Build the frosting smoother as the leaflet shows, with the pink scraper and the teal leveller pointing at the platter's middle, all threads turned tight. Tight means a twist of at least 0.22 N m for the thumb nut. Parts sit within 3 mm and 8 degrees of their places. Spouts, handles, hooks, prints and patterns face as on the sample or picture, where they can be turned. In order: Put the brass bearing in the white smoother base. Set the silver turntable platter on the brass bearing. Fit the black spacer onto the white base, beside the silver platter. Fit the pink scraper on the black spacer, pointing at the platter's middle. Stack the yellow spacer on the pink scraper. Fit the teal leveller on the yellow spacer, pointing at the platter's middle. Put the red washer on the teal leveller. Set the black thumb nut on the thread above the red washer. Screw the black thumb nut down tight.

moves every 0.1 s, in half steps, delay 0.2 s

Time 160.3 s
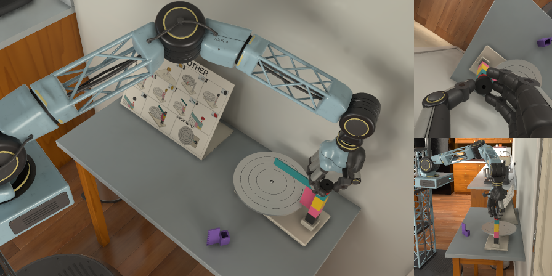C548 R603743426500600500403500525031t500474675i530515675m500528678r470516675e496651467

R496500501500584500500t500518494
R496500501500584500500t500517494m500484496
R496500501500584502500
R497500503500584502500
R497500503500584500500
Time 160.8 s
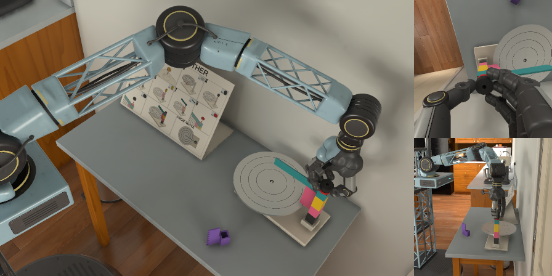C548 R603743426500600500448500586031t500475675i530515675m500529678r470516675e496656469

R497500503498584500500
R499500504498584500500t500518494i500498500m500481495r500498500
R501500504500584500500
R501500504500584500500
R501500502500584500500
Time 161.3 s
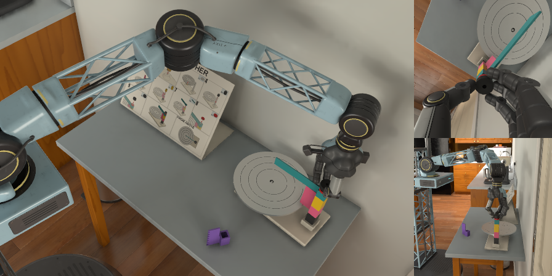C548 R602743426500600500523500597031t500475675i530515675m500529678r470516675e496659470

R503500503500586500500
R503502503500584500500
R501500506500576502500t500519493i500499500
R500500508500566500500i500501500
R503500505500554500500t500518494
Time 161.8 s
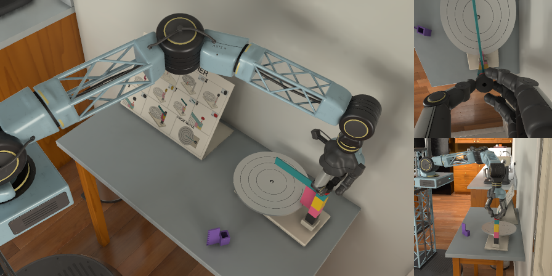C548 R602743425500600500584500554031t500475675i530512675m500528678r470514675e496662471

R503500505500542500500e501514502
R504500509500524500500
R504500507
hold
hold
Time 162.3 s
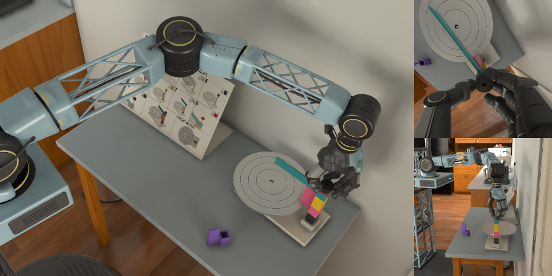C548 R602743425500600500599500514030t500475676i530511674m500528679r470514675e496665472

R504500507t500509497i500501501m500491498
R504498507t500501500i500501500m500499500
Rt500499500m500501500r500501500
R502496507i500502500
R502488507t500500499m500501500r500502500
R501478504i500502500m500502500r500502500
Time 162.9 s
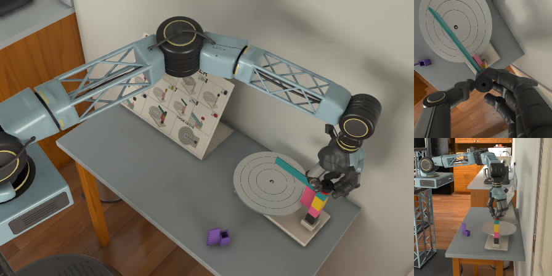C548 R602743425500600500599500514033t500472676i530511674m500529679r470514675e496665472

R500462498t500498499i500506501m500505500r500506501
R500450492t500493499i500516502m500508499r500514502
R496444476t500490500i500520503m500510499r500518502
R493442463t500488500i500521502m500510499r500519502
R490442450t500488500i500518502m500511500r500517501
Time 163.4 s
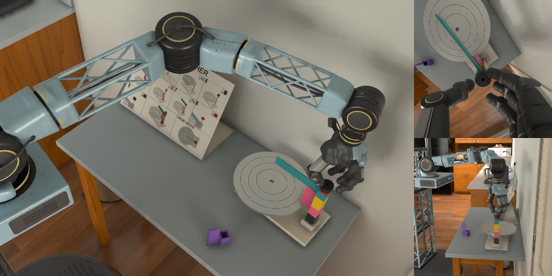C548 R603736425500600500599500513040t500469676i530517675m500533679r470520676e496661471

R490442442t500487500i500516501m500511500r500515501
R488446441t500487500i500514500m500512500r500513500
R491450446t500491500i500510500m500508500r500509500
R492462459m500504500
R495474472m500499500r500503500
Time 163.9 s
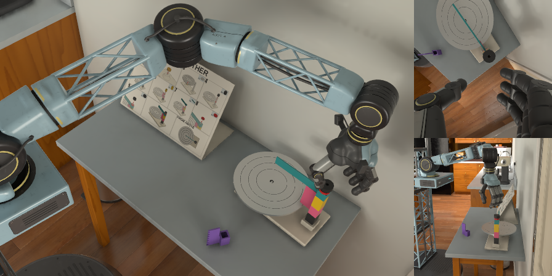C548 R600720412500600500599500513073t500453676i530545678m500549678r470545678e497652466

R497486487
hold
hold
hold
hold
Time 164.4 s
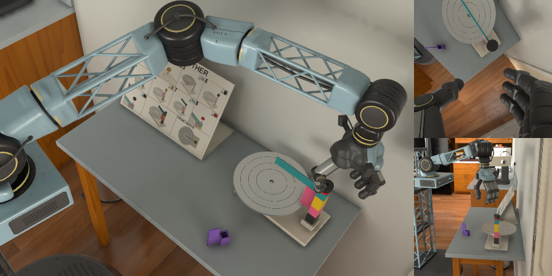C548 R598714406500600500599500513080t500448676i530550678m500551678r470550678e498649463

hold
hold
hold
hold
hold
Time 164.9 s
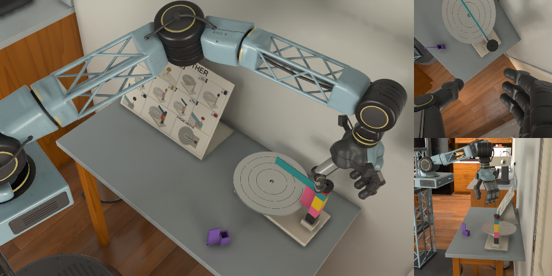C548 R598714406500600500599500513080t500448676i530550678m500551678r470550678e498649463

hold
